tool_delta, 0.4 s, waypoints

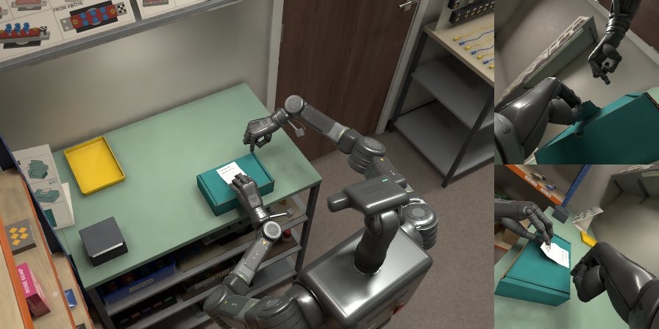R 40 1369 1155, -31 94 -11, -90 -33 -30, 0, tips 21 44 80, 17 47 124, 6 43 74, -10 40 66, -22 38 59. L 2 1398 1040, -45 37 81, 18 93 -33, 0, tips 17 -44 123, 21 -53 126, 4 -53 123, -11 -45 119, -27 -50 109. Base. Camera 2360, 1 78 62, 100 -2 0

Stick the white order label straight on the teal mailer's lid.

R522574536500500500500t500500500i500501500m500500500r500500500l501500500 L499502496500505502500t503470483i497526486m501513492r500500500l500500500 B500500500
